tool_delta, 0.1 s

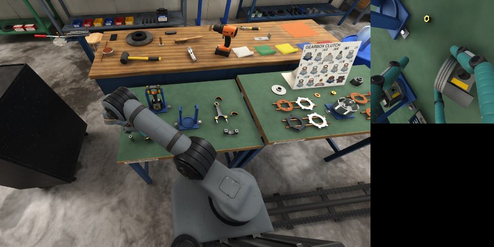R -200 807 499, 44 84 31, 16 27 -95, 97. Camera 860, 0 83 55, 100 0 0

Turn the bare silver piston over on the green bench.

R500501495512520500500
